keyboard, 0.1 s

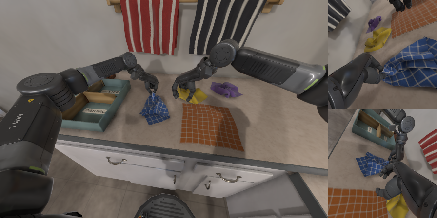R 82 303 391, -1 100 -2, -85 0 52, 38, tips 15 20 124, 24 74 125, 6 74 125, -10 40 66, -22 39 59. L -69 389 536, 0 100 0, -96 0 -29, 0, tips 11 -42 124, 17 -52 126, 6 -45 63, -10 -43 56, -22 -42 51. Base. Head 8 42. Camera 429, 0 70 72, 100 0 0

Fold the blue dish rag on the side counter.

R> a14 f5 w2 i1 q3 x2 L> e3
